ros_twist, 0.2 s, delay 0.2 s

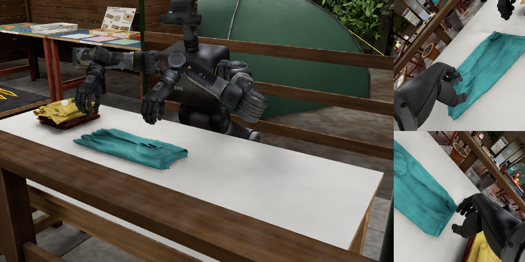R 534 -166 104, 4 0 -100, 97 26 4, 33, tips 14 23 124, 21 71 126, 4 71 126, -13 71 122, -28 73 109. L 494 107 113, 0 0 -100, -97 25 0, 33, tips 15 -23 124, 22 -71 125, 4 -70 125, -13 -71 122, -28 -73 109. Base. Camera 1557 983 600, -78 -51 -36, -55 84 1

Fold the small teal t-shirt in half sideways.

right_twist: {linear: {x: -0.016, y: -0.010, z: -0.001}, angular: {x: 0.03, y: 0.05, z: 0.38}}
right_gripper: {position: 0.034}
right_thumb: {thumb_x: 0.000, thumb_y: 0.000, thumb_z: 0.000}
right_index: {index_x: 0.000, index_y: 0.000, index_z: 0.000}
right_middle: {middle_x: 0.000, middle_y: 0.000, middle_z: 0.000}
right_ring: {ring_x: 0.000, ring_y: 0.000, ring_z: 0.000}
right_little: {little_x: 0.000, little_y: 0.000, little_z: 0.000}
left_twist: {linear: {x: 0.059, y: -0.062, z: -0.002}, angular: {x: 0.01, y: 0.02, z: -0.37}}
left_gripper: {position: 0.034}
left_thumb: {thumb_x: 0.000, thumb_y: 0.000, thumb_z: 0.000}
left_index: {index_x: 0.000, index_y: 0.000, index_z: 0.000}
left_middle: {middle_x: 0.000, middle_y: 0.000, middle_z: 0.000}
left_ring: {ring_x: 0.000, ring_y: 0.000, ring_z: 0.000}
left_little: {little_x: 0.000, little_y: 0.000, little_z: 0.000}
cmd_vel: {linear: {x: 0.000, y: 0.000}, angular: {z: 0.00}}
